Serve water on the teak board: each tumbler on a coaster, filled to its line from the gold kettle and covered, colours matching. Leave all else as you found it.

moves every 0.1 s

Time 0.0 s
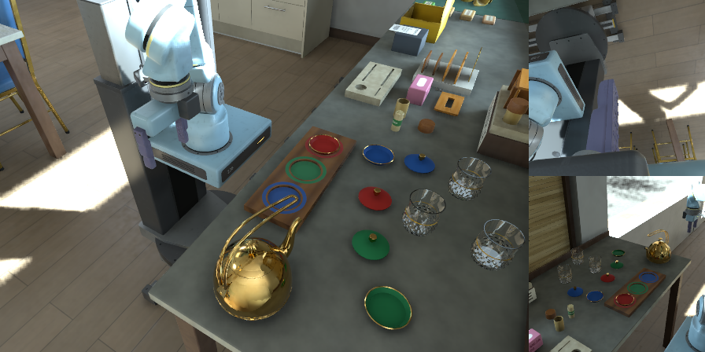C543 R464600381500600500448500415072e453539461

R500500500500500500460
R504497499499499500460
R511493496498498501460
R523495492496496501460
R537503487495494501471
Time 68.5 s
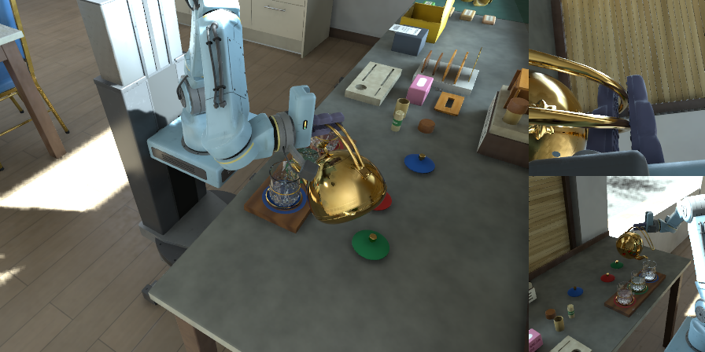C543 R537594388596501528501400501008e476549441

hold
hold
hold
hold
hold
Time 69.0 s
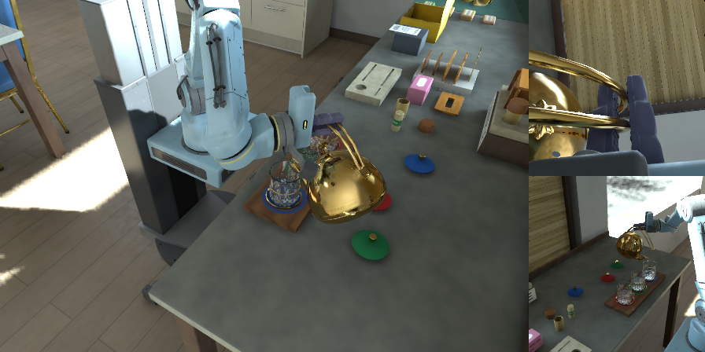C543 R537594388596501528501400501008e476549441

hold
hold
hold
hold
hold
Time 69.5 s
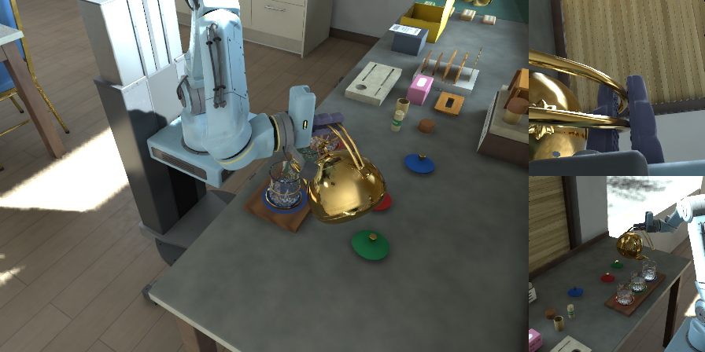C543 R537594388596501528501400501008e476549441

hold
hold
hold
hold
hold
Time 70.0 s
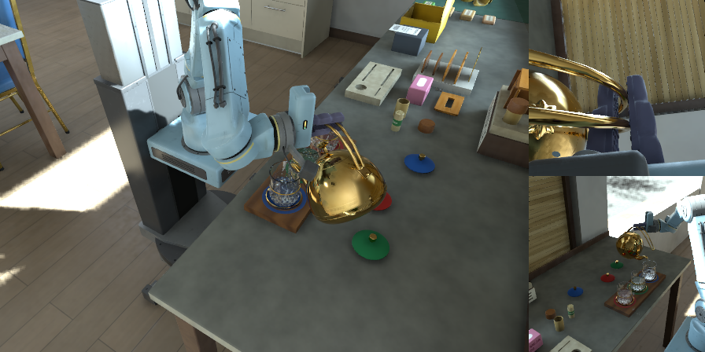C543 R537594388596501528501400501008e476549441

hold
hold
hold
hold
hold
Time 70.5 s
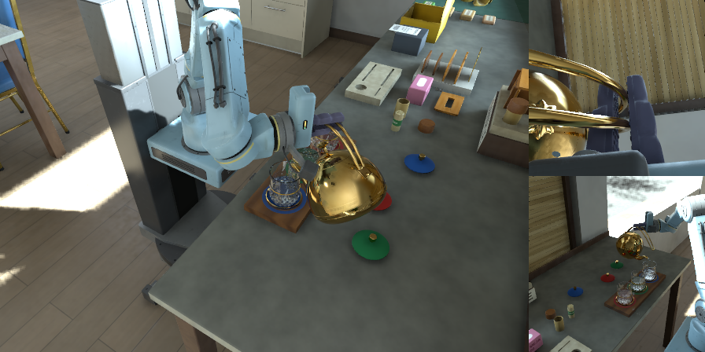C543 R537594388596501528501400502008e476549441

hold
hold
hold
hold
hold
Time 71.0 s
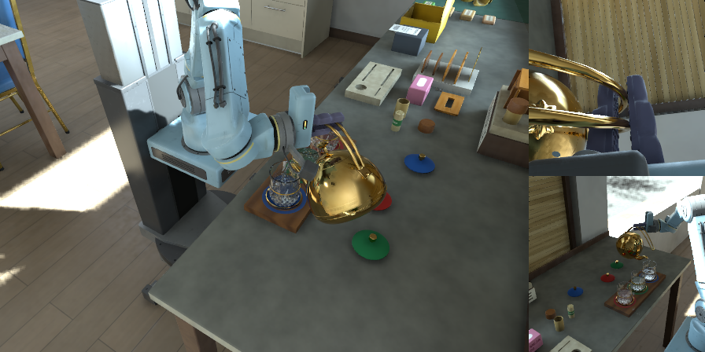C543 R537594388596501528501400502008e476549441

R500499500
R501500499501500500500
R503502497502500502500
R505503495503500503500
R506504494504500503500
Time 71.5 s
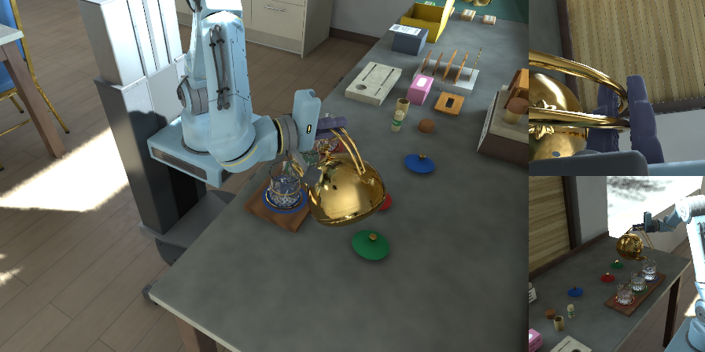C543 R539595386596504528505400497008e477550440

R505504495503500503500
R504502496502500502500
hold
R500499500500500500500
hold
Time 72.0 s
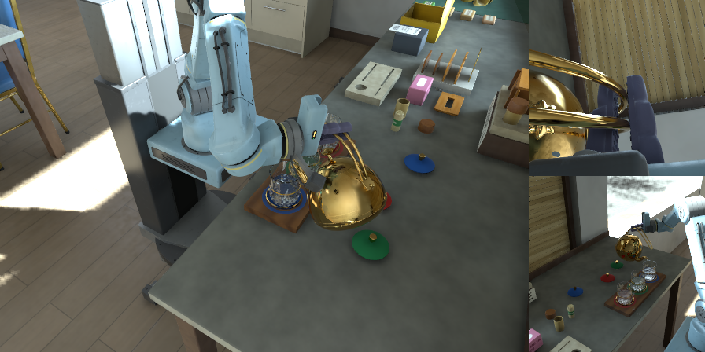C543 R540597385596506529509401493008e479551439

hold
R500499500
hold
hold
hold
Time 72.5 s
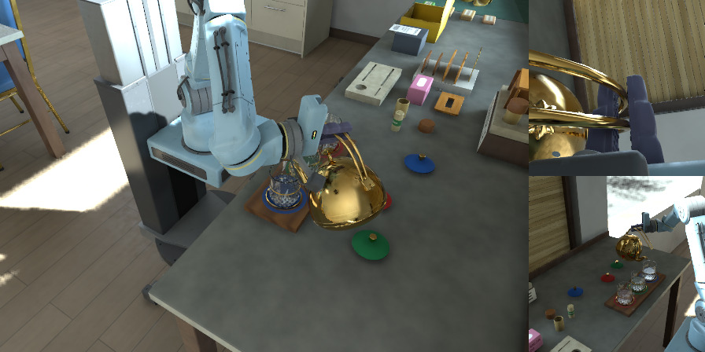C543 R540597385596506529509401493008e479551439

hold
hold
hold
hold
hold
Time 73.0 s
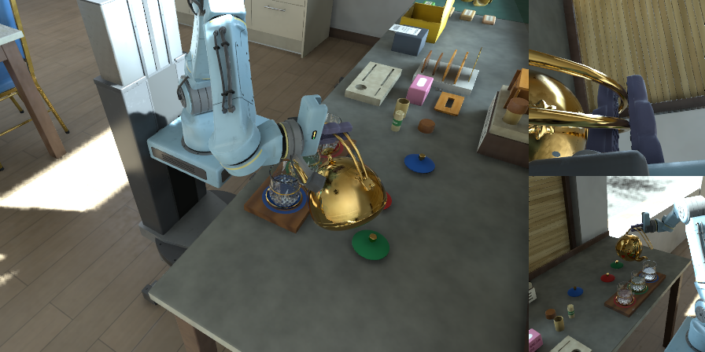C543 R540597385596506529509401493008e479551439

hold
hold
hold
hold
hold
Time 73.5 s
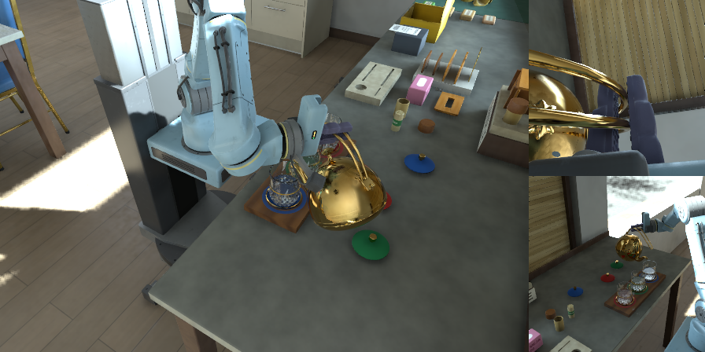C543 R540597385596506529509401493008e479551439

hold
hold
hold
hold
R503499496502500502500
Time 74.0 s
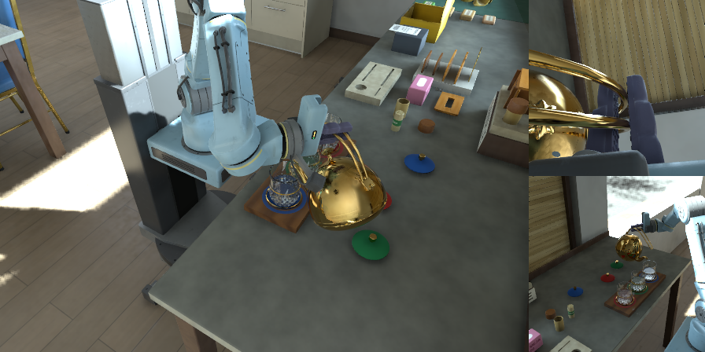C543 R540597384596507529509401493008e479551439

R505500492504502504500
R505502486506506506500
R502503482508510506500
R496503480507514505500
R490503481506517503500
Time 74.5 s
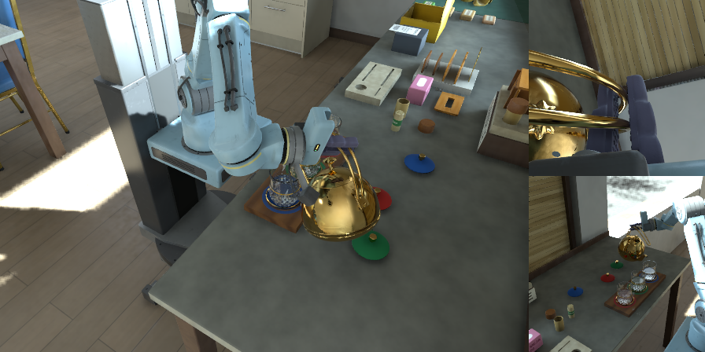C543 R541599375598514513517404477008e480552439

R486502482505518502500
R486503481505518502500
R485503481505519502500
R484502481505519502500
R483503481505518502500
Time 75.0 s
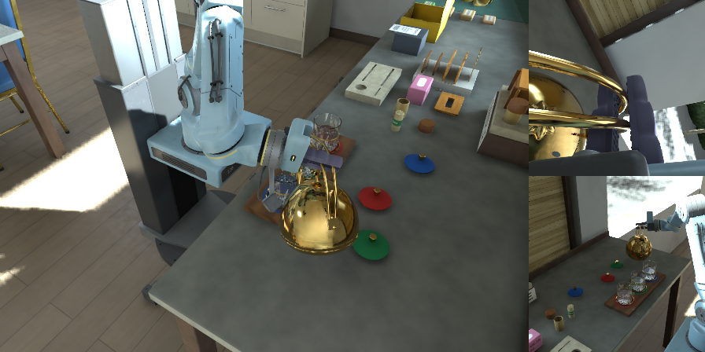C543 R533601365596519480510408463008e480549444

R481504480505518501500
R480503480505518500500
R480503479506518500500
R478504479506519500500e504499505
R476504480505519500500
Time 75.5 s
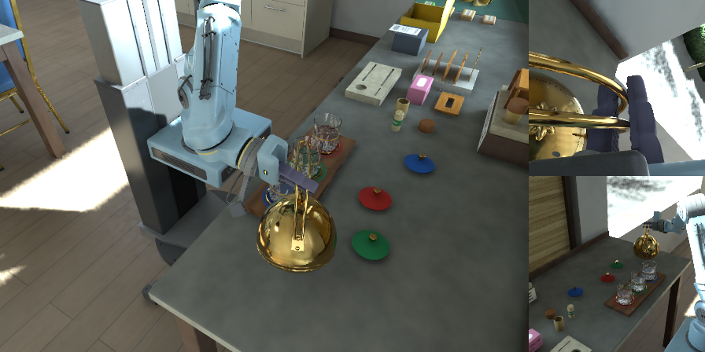C543 R521604353583522450495412453008e480548446

R475504480506518500500
R474505480506518499500
R473505481505518498500
R473505482505518498500
R472505482506519498500
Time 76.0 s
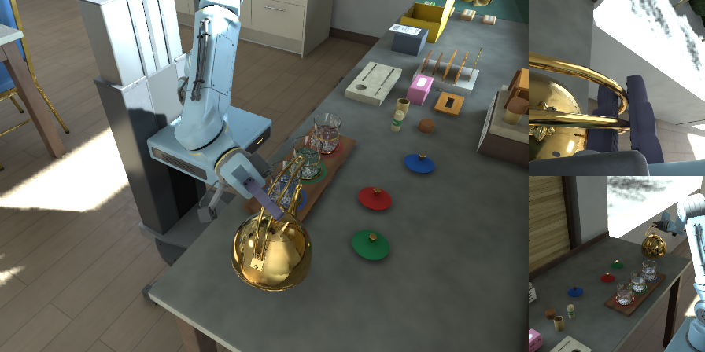C543 R507608341562526426476417450008e481548447

R472507484506518497500
R473510485506518497500
R474513487505518497500
R479515491505517497500
R483516494505515497500e515507496
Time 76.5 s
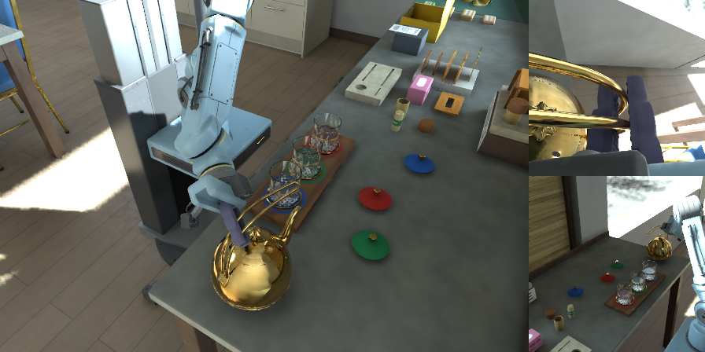C543 R493615334536531412456423455008e485550444

R489516496503511497500e514508495
R495515498502506498500e510507494
R498511500e505505495
R500508501e502503496
R500505501e500501498
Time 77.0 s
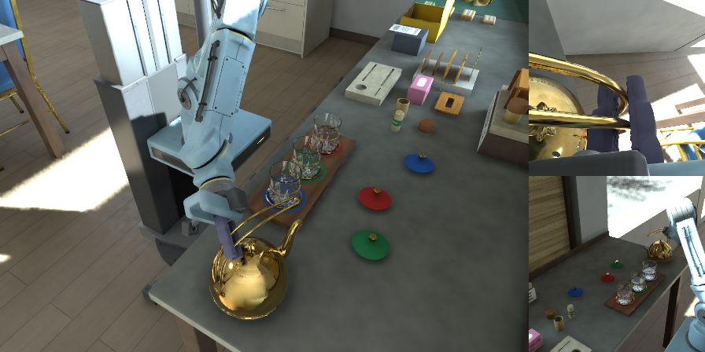C543 R491621333530532410450425457008e490554441

R501503501501500500500e500500499
Re501500500
hold
R502503501501500501522
hold
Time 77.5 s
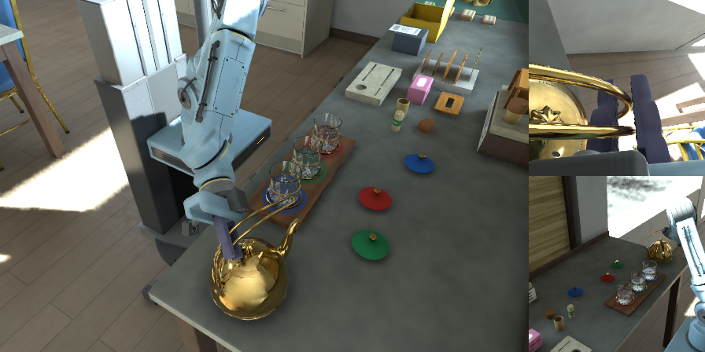C543 R491622333529532410451425457016e490554441

R502502500
hold
R500501501
R499499509
R497496519
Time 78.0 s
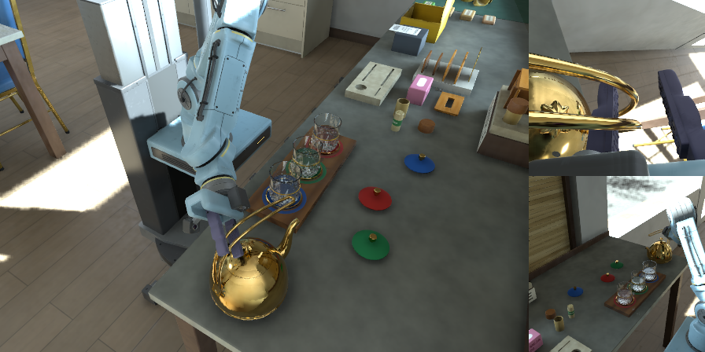C543 R491622336529533410451425456030e490553442

R494488530501501499500
R493478534503503499500
R499469525507506497500
R506463511510508496500
R508462505510509496500
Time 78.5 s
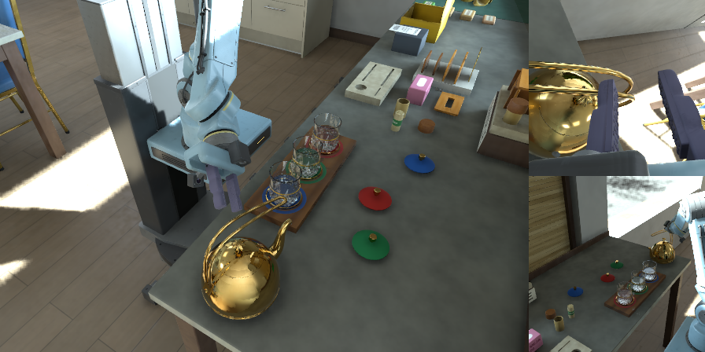C543 R490607348522542412443432454030e480542460

R508473504509508497500
R510480503508506497500
R508482503507506497500
R515487506508508497500
R528497510511511496500
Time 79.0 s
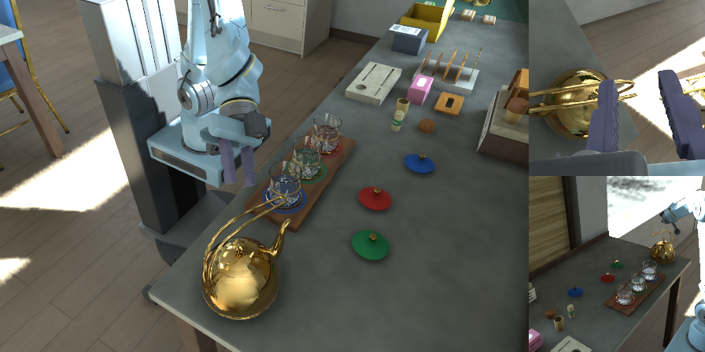C543 R497597351513554417432444453030e472539466

R539509513514512495500
R543519515515512494500
R545524516514512494500
R547525517514512494500
R547525516514512494500e527513487
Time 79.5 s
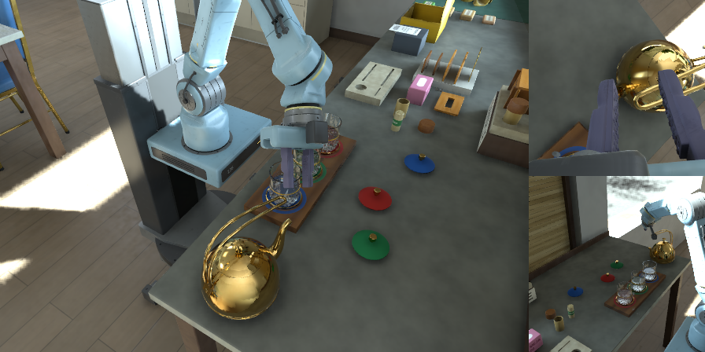C543 R522608360502574433417464458030e484542463

R545525516514512495500e527514486
R546525516514512495500e529516486
R547524517514512494500
R545525516514512494500
R544526516514512495500
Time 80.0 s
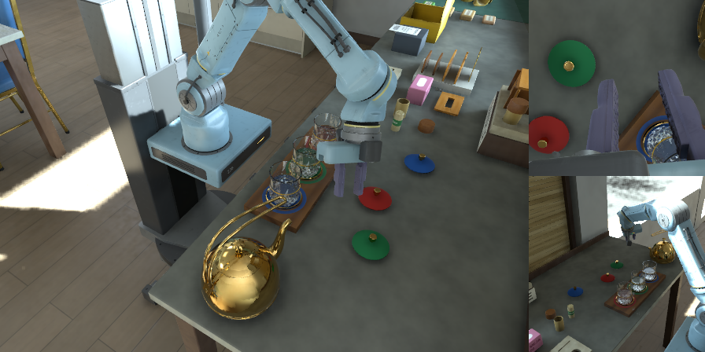C543 R547622369497589455405483472030e500552456

R540530514514512495500
R533536513514512494500
R524541509513512494500
R517544507513511494500
R511539505511509495500
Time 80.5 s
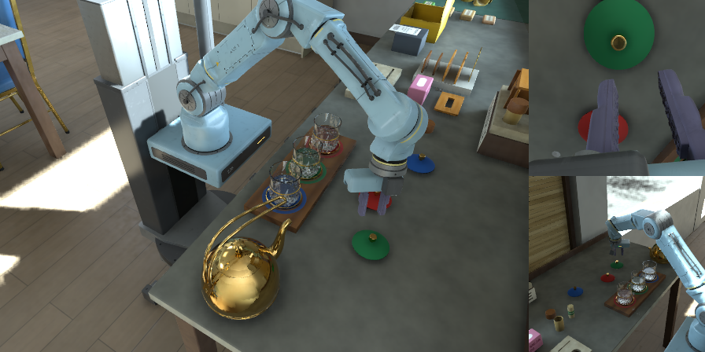C543 R561643375499598480400497492030e513565446

R506527503507506497500
R504515502504503498500
hold
hold
R500499501
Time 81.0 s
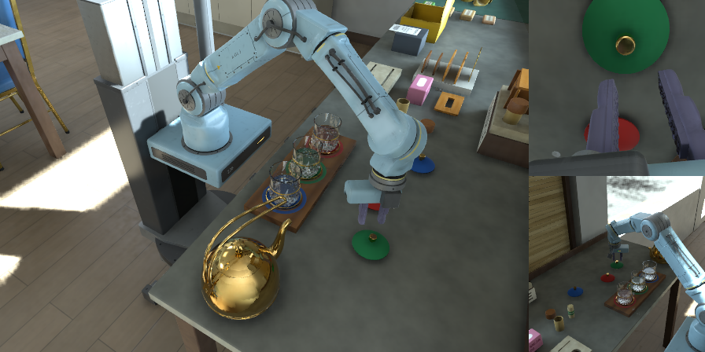C543 R563649376501599485400500496030e514568443

hold
R500503497499500500500
R500508490498500500500
R499513487498500500500
R499515487497500500500
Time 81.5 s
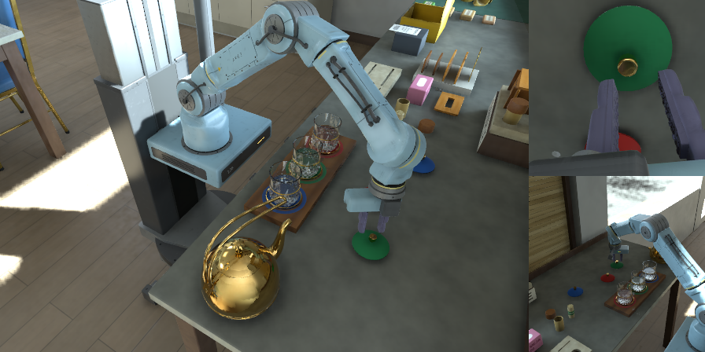C543 R562652372501598482400500496030e515571441

R499515491
R498512496
R498507499
R500503500
hold
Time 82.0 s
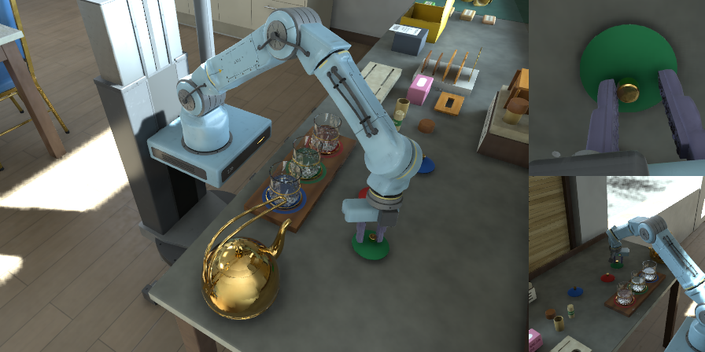C543 R562657370501598481400500496030e517573439

R500500500500500500470
hold
hold
hold
hold
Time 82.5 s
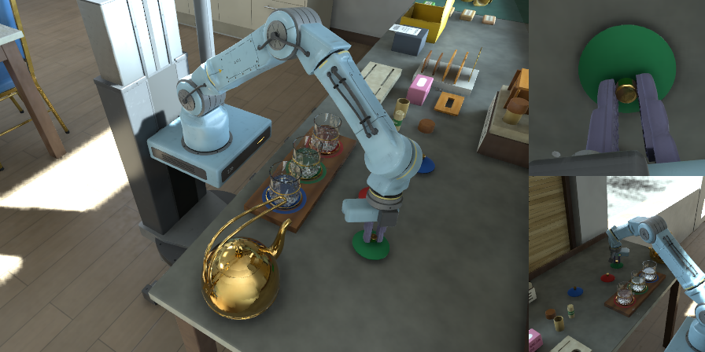C543 R562657370501598481400500496014e517573439

hold
R500498500
R500490500
R498481504
R491474516500498500500
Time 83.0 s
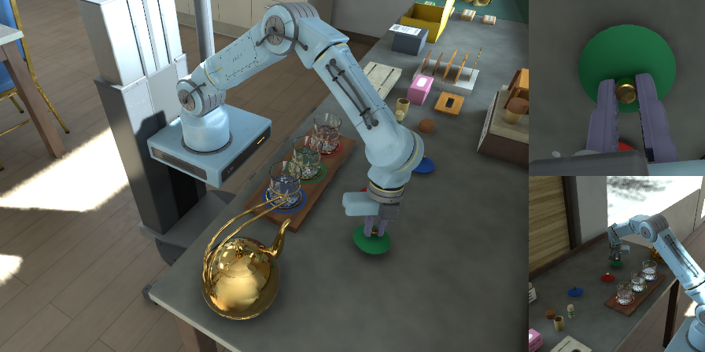C543 R561652371501598481400500495014e516571440

R485471529500496500500
R480472539500496500500
R477478543500496501500
R476480545500495501500
R476480545500495500500
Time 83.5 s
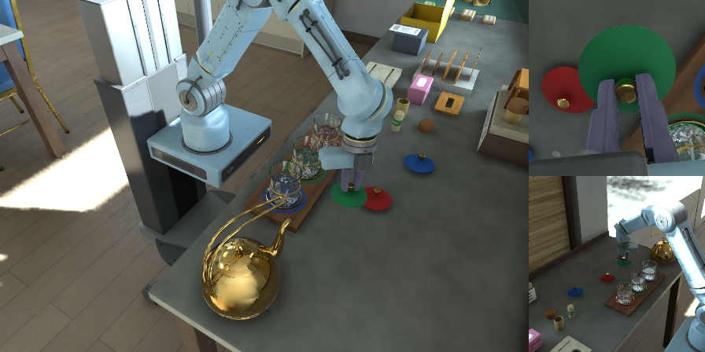C543 R549638393503598480401500487014e502552457

R476480545501496500500
R477479545501496501500
R477479545500496501500
R476481545500496500500
R477486544501495500500
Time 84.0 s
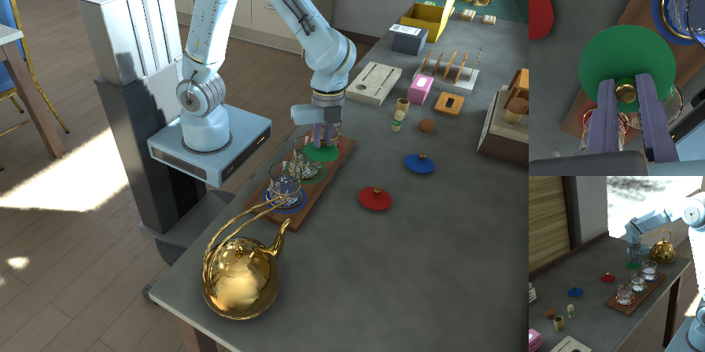C543 R536627418505598481402500479014e482540474

R480493539501495501500
R486503527
R493510514500498500500
R498508505
hold
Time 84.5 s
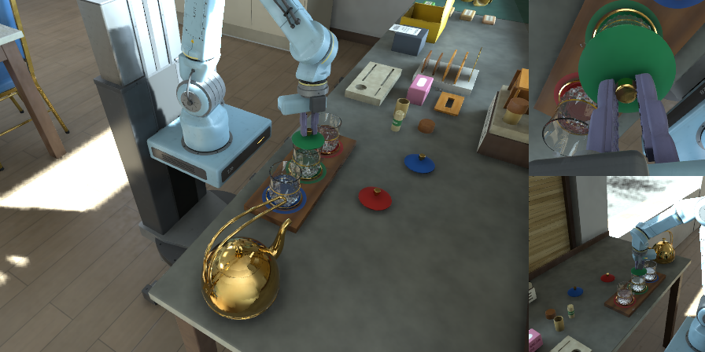C543 R530629428505598481403500474014e472537480

hold
hold
hold
hold
R501501499
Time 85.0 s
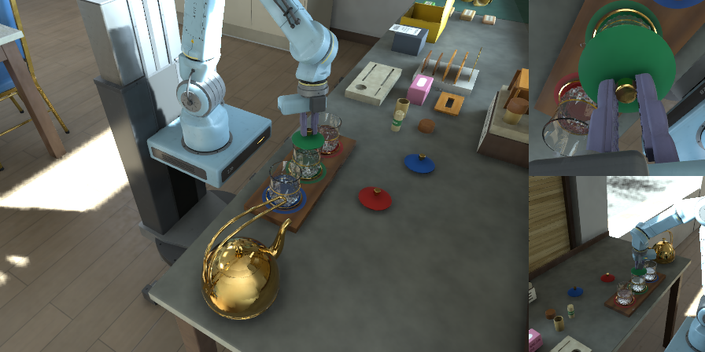C543 R530629428505598481403500474014e472537480

hold
hold
hold
R500505501
R500509502
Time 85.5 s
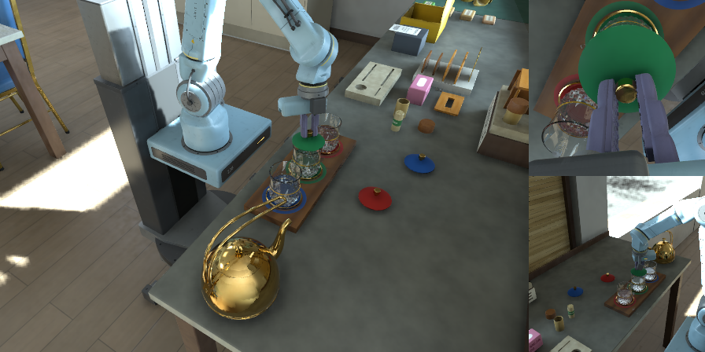C543 R531631428505598481403500475014e473537480

R500509501
R500507500500500500512
R500504500
hold
R500500500
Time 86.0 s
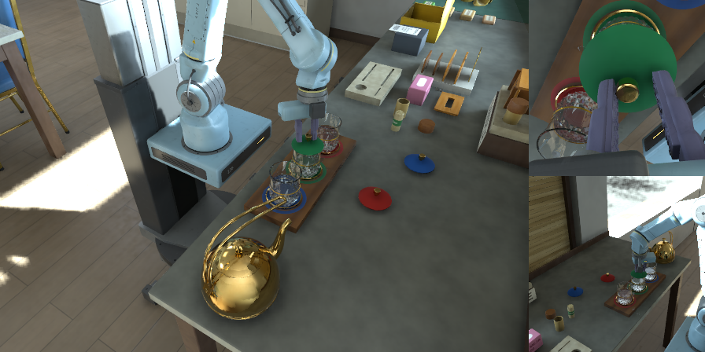C543 R531633428505598481403500474026e475537479

R500499500
R501492500
R505487499500499500504
R518494493502494501500
R533505485503489502500
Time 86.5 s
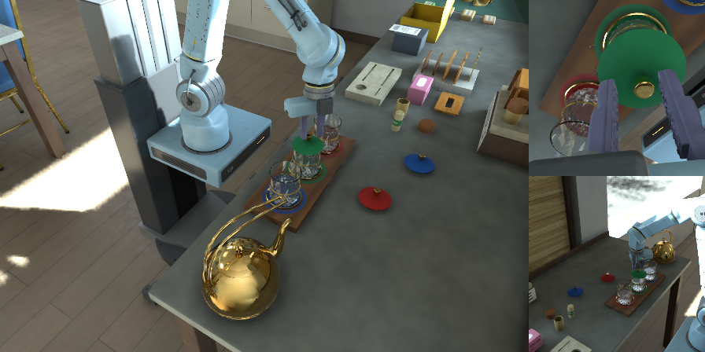C543 R536630426505598483405500469030e476538478

R542514480504486502500
R543518480504485502500
R544519479504485502500
R544520479505485502500
R540522481505485502500
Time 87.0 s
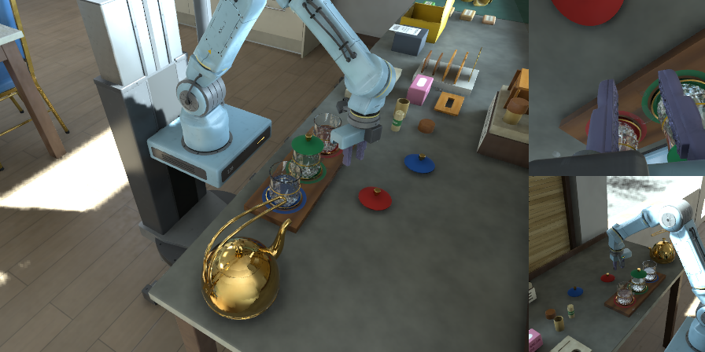C543 R560640415504600493418499443030e499548464

R534524483504486502500
R523521489503489501500
R512516495502493501500
R504508498
R501503500500499500500
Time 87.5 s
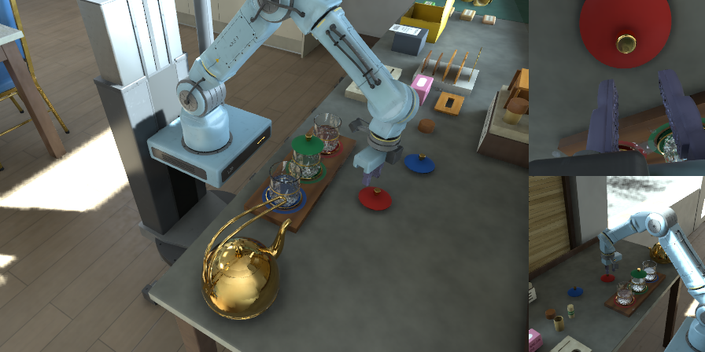C543 R569649411502600498427500432030e510558455

hold
R500500500
R501501499
R504505496
R507510492499500499500
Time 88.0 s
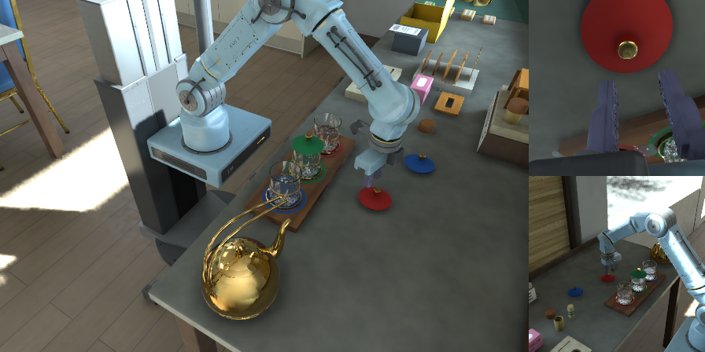C543 R570650410502600497427500432030e511559454

R507514490
R506515491
R504514493
R500511497
hold
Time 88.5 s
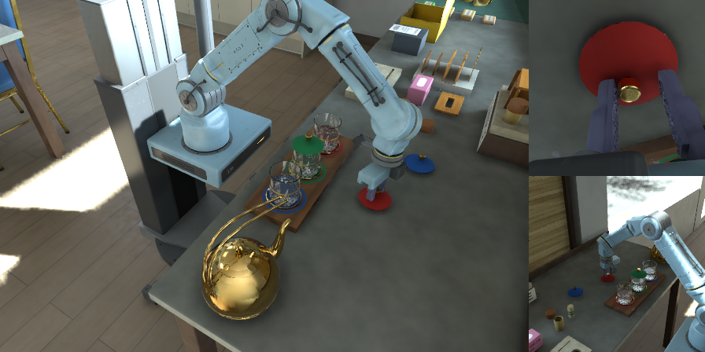C543 R572657407503600497427500432030e515564451

R500502500
hold
R500500500500500500470
hold
hold
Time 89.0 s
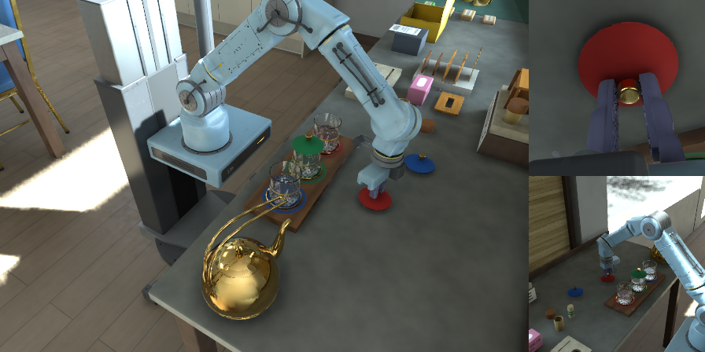C543 R572657407503600497427500432015e515564451

hold
hold
hold
R500496500
R500488500
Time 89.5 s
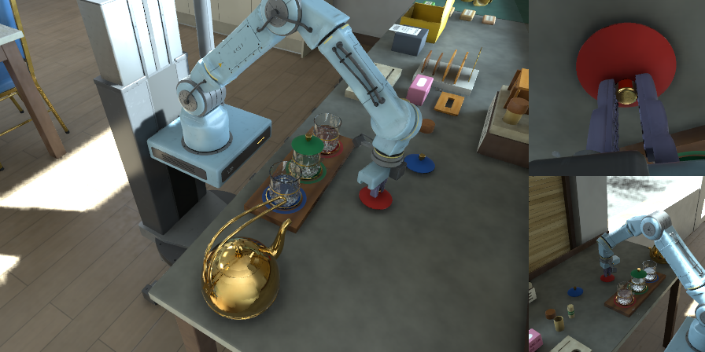C543 R572656407503600497427500432014e515564451

R498477504500498500500
R494468511500496500500
R489464520500494500500
R484467530500493500500
R481472537500493500500
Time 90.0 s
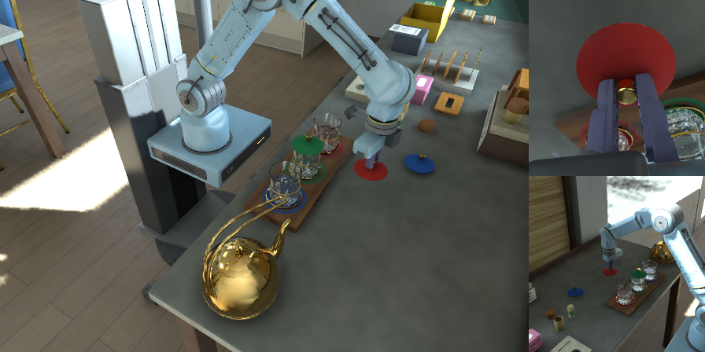C543 R566639417504600497434500425014e505554459

R479478541500493501500
R478481542500493501500
R478482543500493500500
R478481543500493500500
R478482543501493501500
